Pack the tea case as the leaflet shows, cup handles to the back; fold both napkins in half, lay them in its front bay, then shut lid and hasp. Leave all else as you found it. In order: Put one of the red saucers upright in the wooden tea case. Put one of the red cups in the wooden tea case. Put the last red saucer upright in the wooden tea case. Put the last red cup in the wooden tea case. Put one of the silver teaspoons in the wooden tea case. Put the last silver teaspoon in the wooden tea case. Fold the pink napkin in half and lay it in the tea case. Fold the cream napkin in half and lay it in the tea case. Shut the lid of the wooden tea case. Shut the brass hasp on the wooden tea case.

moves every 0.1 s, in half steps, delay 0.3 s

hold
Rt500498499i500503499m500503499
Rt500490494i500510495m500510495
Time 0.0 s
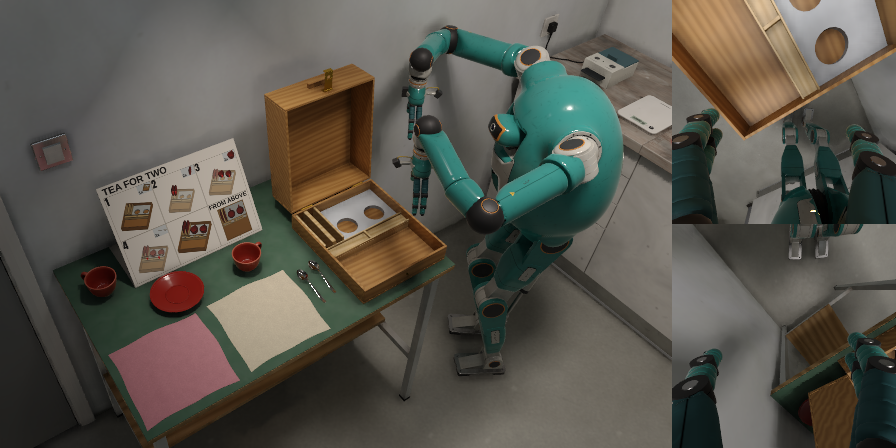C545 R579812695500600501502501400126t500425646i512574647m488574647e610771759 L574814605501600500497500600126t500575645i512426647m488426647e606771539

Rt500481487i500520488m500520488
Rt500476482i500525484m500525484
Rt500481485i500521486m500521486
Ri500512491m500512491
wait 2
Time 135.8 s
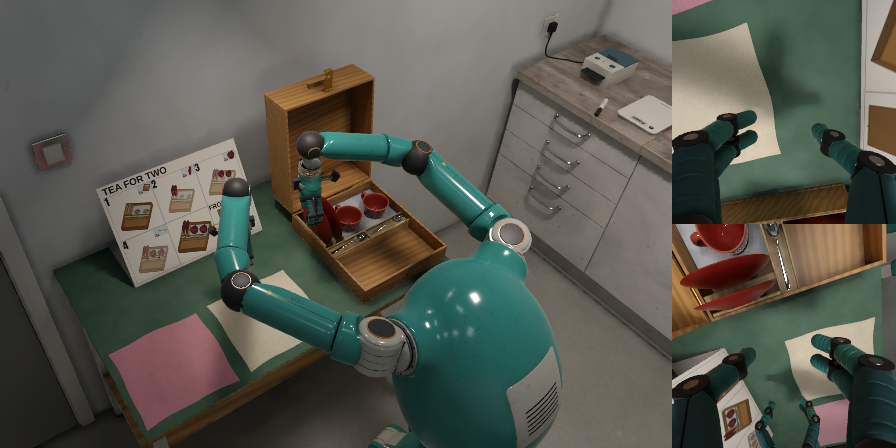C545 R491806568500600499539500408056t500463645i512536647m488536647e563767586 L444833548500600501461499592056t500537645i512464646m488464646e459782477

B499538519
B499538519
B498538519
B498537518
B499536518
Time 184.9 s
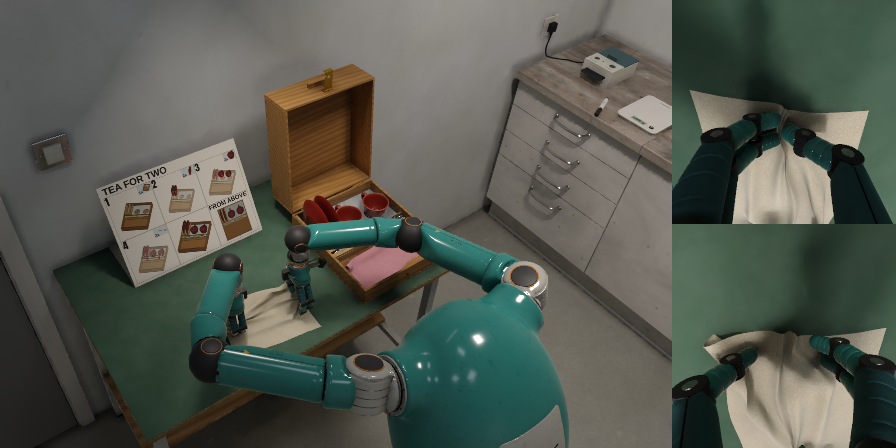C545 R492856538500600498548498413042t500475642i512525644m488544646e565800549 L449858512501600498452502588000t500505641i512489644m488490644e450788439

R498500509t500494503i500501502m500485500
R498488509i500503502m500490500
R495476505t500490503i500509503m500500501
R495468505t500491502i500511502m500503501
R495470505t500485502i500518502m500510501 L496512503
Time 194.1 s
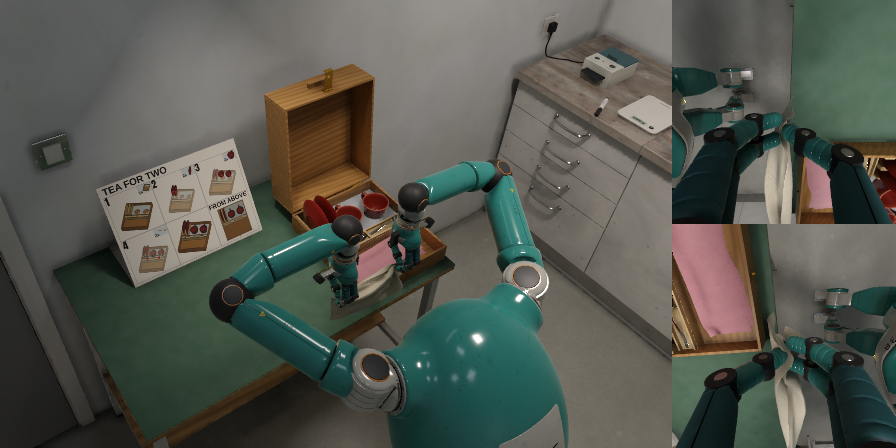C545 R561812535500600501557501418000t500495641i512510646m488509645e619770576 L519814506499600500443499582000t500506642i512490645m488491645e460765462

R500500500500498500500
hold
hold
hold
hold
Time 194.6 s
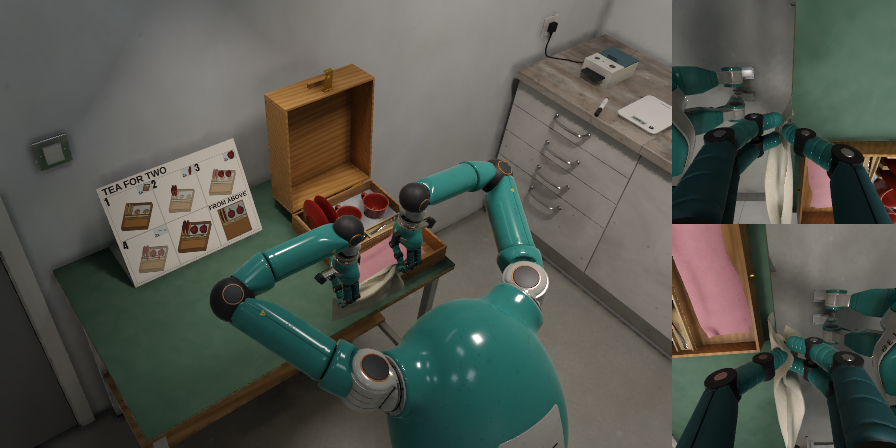C545 R560812534500600501558501418000t500495641i512510646m488509645e619770576 L519814506500600500443500582000t500506642i512490645m488491645e460765462

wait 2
B500498500
B501493501
B502487501
B502482501
B503477502
B503474503
B504470503
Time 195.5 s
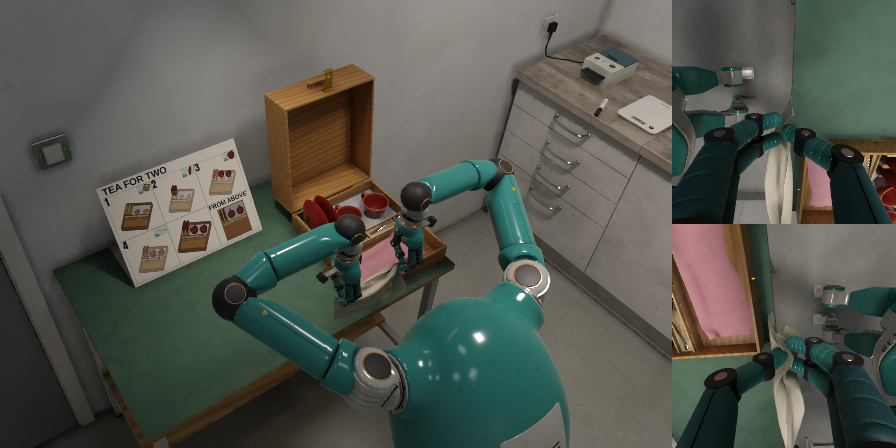C545 R563812537501600501558501418000t500495641i512510646m488509645e622770580 L522814508500600500443500582000t500506642i512490645m488491645e464765465

B504468503
B504466503
B504465503
R500500500 B505464503
B505465503
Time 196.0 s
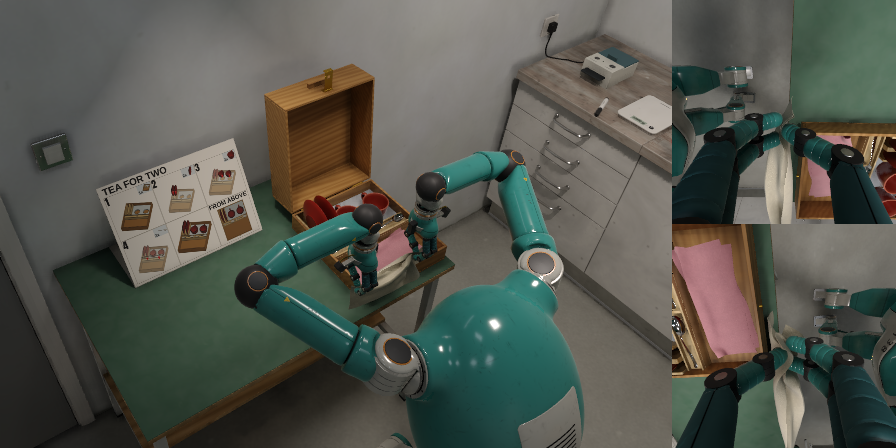C545 R574812548500600501559501419000t500495641i512510646m488509645e633770592 L533814518500600500442500581000t500506642i512490645m488491645e476765475

B504467503
B504469503
B503472502
B503476502
B503480502
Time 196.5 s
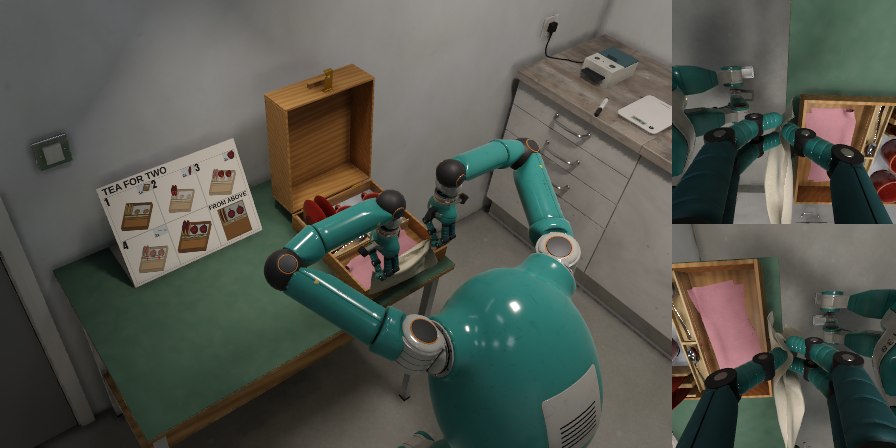C545 R587812561500600501560501420000t500495641i512510646m488509645e646770605 L547814531500600500441500581000t500506642i512490645m488491645e490765486

B502485501
B501490501
hold
hold
hold
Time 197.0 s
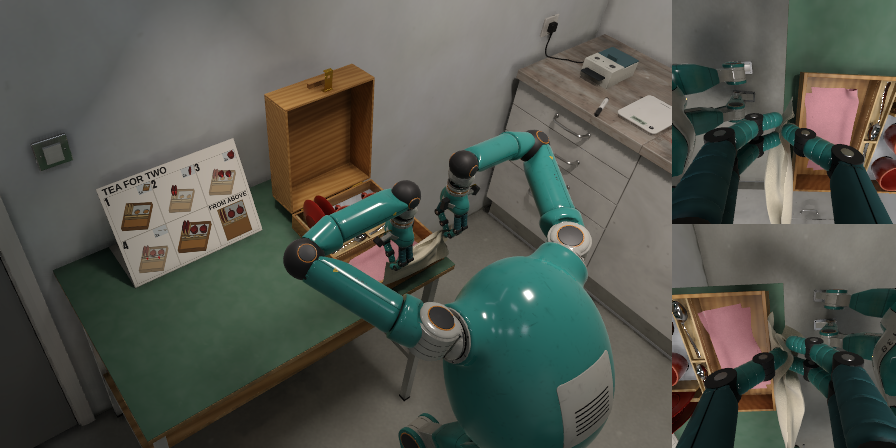C545 R595812569500600501560500420000t500495641i512510646m488509645e652770612 L555814539500600500440500580000t500506642i512490645m488491645e497765493

hold
hold
hold
hold
hold
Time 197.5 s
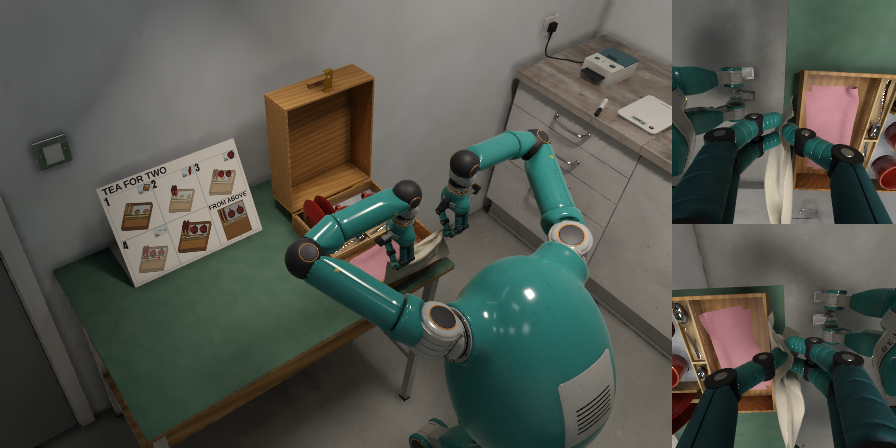C545 R595812568500600501560501420000t500495641i512510646m488509645e652770612 L555814538500600500440500580000t500506642i512490645m488491645e497765492

hold
R500524500 L500524500
R500552500 L500550500
R498568502498500500500 L496566503
R493570507 L493568507498500500500
R483554526 L482552524
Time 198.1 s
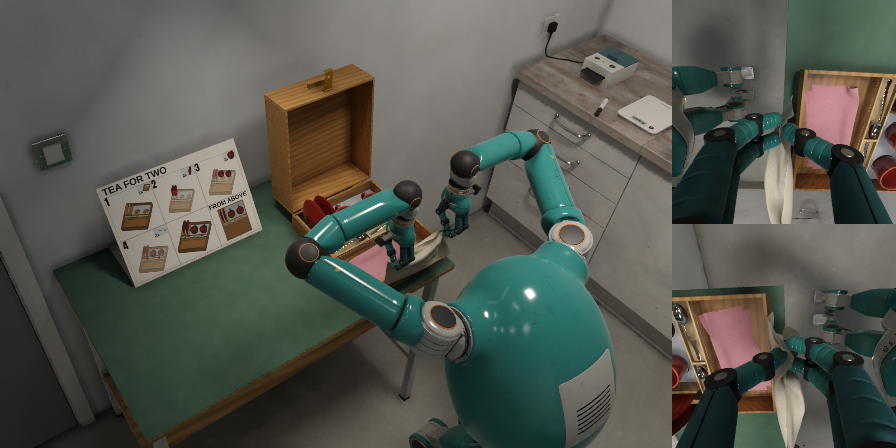C545 R595816568500600501560501420000t500495641i512510646m488509645e652773613 L555817538500600500440500580000t500506642i512490645m488491645e497768493

R470532543 L470530543
R466526545502500502500 L465524548504500501500
R468530543505502503500 L466530545507502503500
R473536538507504505500e498512500 L470536543507504505500
R476540533507504507500 L471540540507504505500
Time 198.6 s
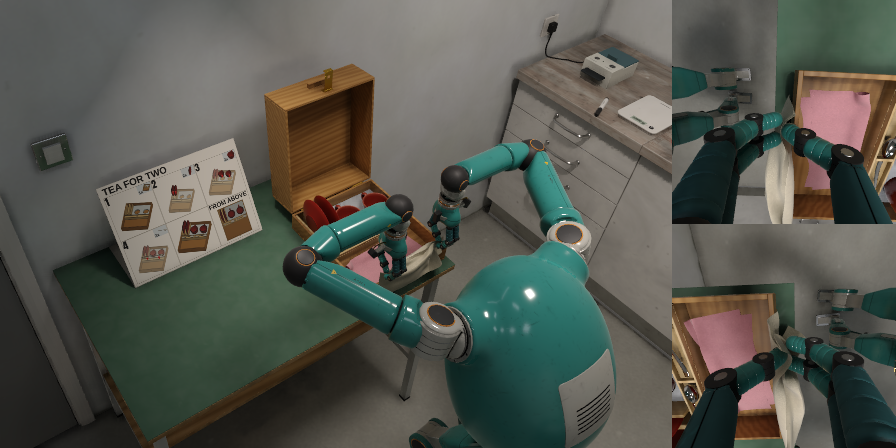C545 R590830575500600500560500420000t500495641i512510646m488509645e652782614 L550831545500600499440500580000t500506642i512490645m488491645e495776495

R478542531507506507500 L471542538509504504500
R477544529509506506500 L470542536509504506500
R477536529511504506500 L472536536512504508500e501512504
R479530529512504508500 L474530536512506508500
R481524526512504508500 L476524535512506508500
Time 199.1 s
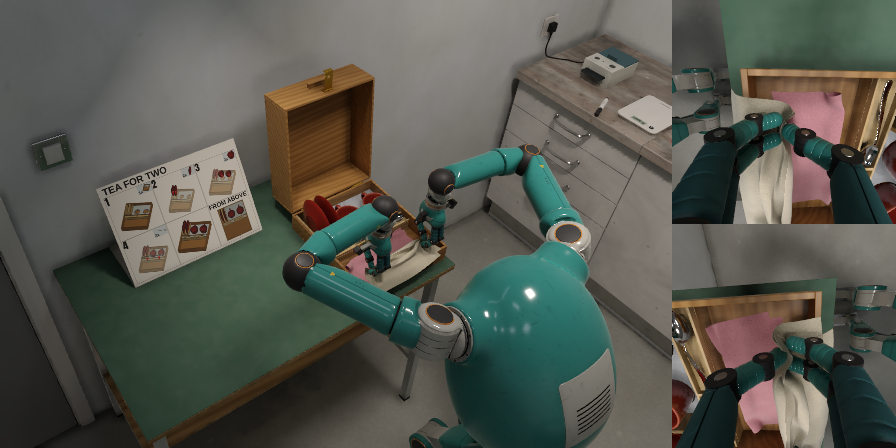C545 R583840585496600506557507418000t500495641i512510646m488508645e651788614 L541842556496600506443493582000t500506642i512490645m488491645e495782497

R481520526512504508500 L476520533514504507500
R480516524512504508500 L478516531513504506500
R483514520509504506500 L481512526511502504500
R490508512 L489508516
R497502505502500502500 L497504505502500502500
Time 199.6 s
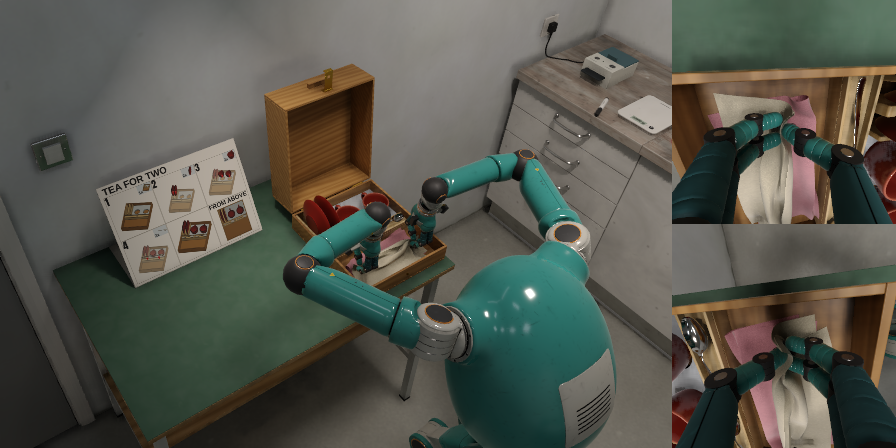C545 R577848593490598517553520417000t500495641i512510645m488508645e650791614 L534849566489598517448480583000t500506642i512490645m488491645e495786497

R500500500 L500500500
hold
hold
hold
R502498500
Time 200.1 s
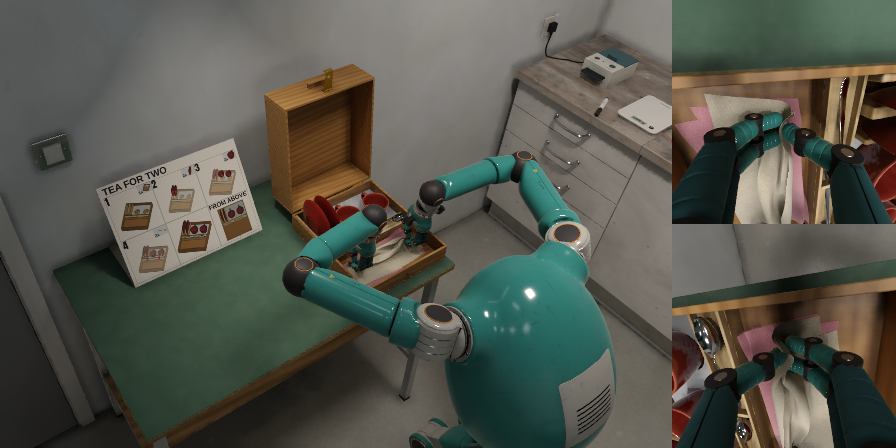C545 R575849595488597521551524418000t500495641i512509645m488508645e649792614 L532851569488597521449476582000t500506642i512490645m488491645e495786497

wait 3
Rt500514492i500485493m500486493 Lt500484491i500515493m500515493
Rt500501499i500497498m500498498 Lt500496497i500505497m500505497
Rt500485504i500511501m500512501 Lt500510502i500494501m500493501
Rt500479504i500515501m500517501 Lt500515504i500490502m500489502
Rt500478504i500517501m500517502 Lt500516504i500488502m500488502
Rt500488502i500510501m500510501 Lt500509502i500492501m500493501
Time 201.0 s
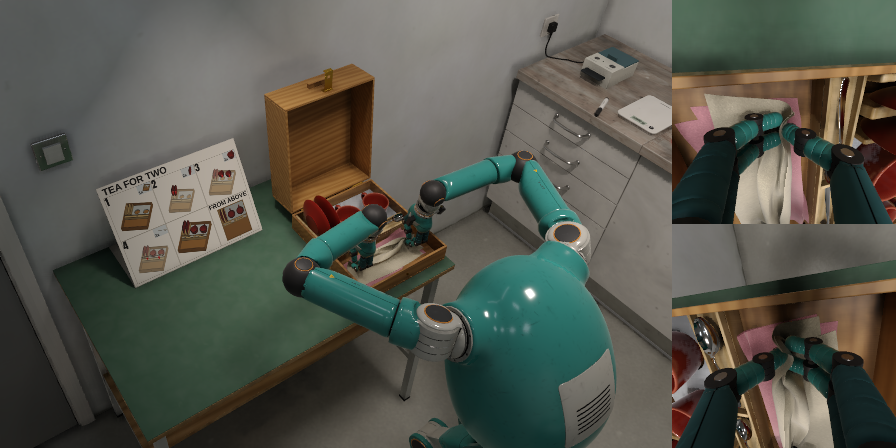C545 R575849595488597521551524418000t500494641i512510646m488509645e649792614 L532851569487597521449476582000t500507642i512490645m488491645e495786497

Rt500496500i500504500 Li500497500
Rm500501500
hold
hold
R496498503 L498500502
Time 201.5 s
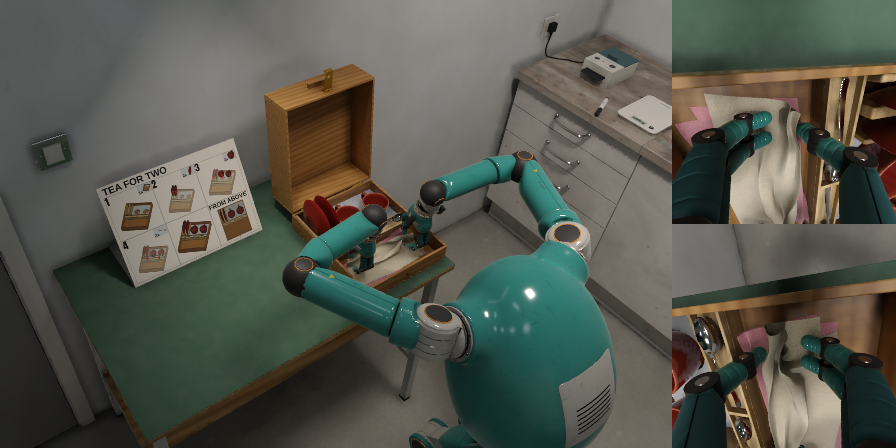C545 R575849595488597521551524418034t500474645i512525646m488525647e649792614 L532851569487597521449476582025t500521646i512480647m488480646e495786497

R492498510 L495498505
R487498517 L495498507
R487498519 L495496507
R487494519 L495496507
R487490517 L493494507
R489486514 L494488509
R491482514 L494480509
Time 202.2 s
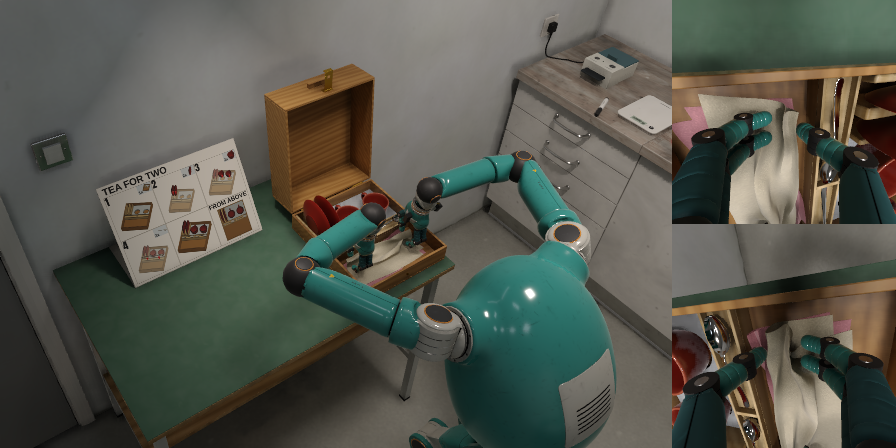C545 R572848599488597521551524418034t500474645i512525646m488525647e648791614 L531850571487597521449476582025t500521646i512480647m488480646e495786498

R490478512 L494476509
R492474510 L493474507
R496466503 L496466503
R503452495 L503452495
R507446493 L508446490
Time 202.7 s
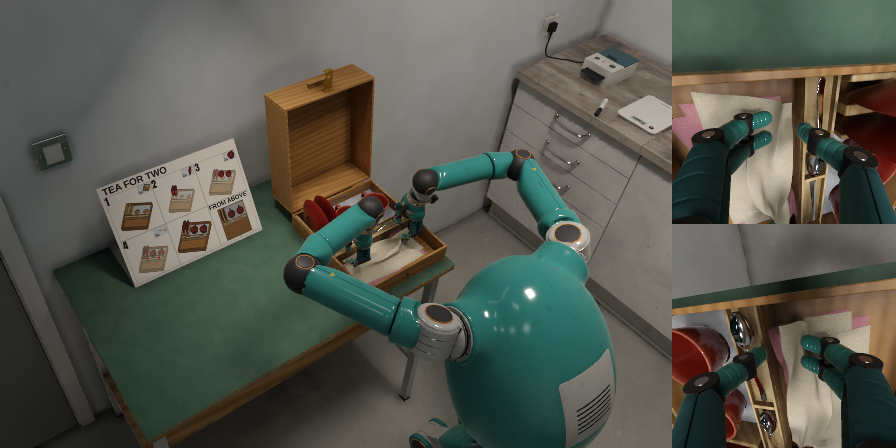C545 R569843603487597521551524418034t500474645i512525646m488525647e647789614 L529845573488597521449476582025t500521646i512480647m488480646e496784498

R508452490 L506452491e501470494
R505466493e500476498 L505466493
R502486498
L500496500
hold
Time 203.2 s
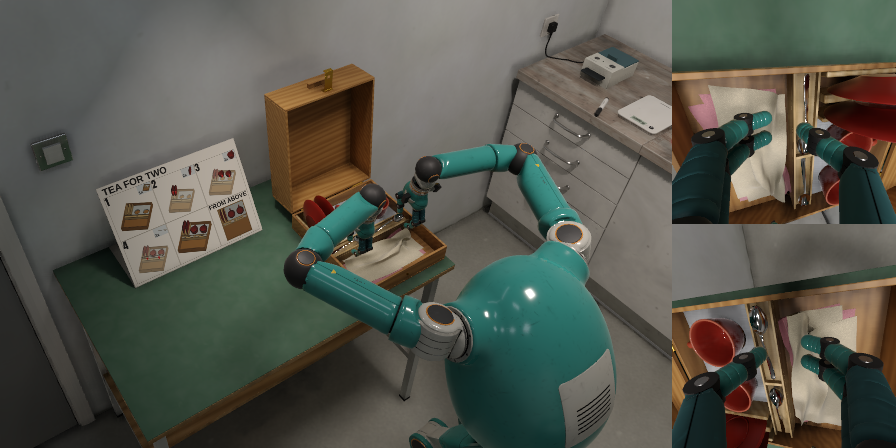C545 R570831601487597521551524418034t500474645i512525646m488525647e647782613 L530833572487597521449475582025t500521646i512480647m488480646e496777497

R500500500
R499498504501508504500t500498500i500501500m500501500 L498496498501506506500t500503500i500497500m500496500
R496492513500518510500 L491490498505514513500
R496488523501532516500t500496500i500505500m500504500 L483480497511524522500t500508500i500492500m500492500
R494484532502546522500i500504500m500504500 L477472496516534529500t500509500i500491500m500492500
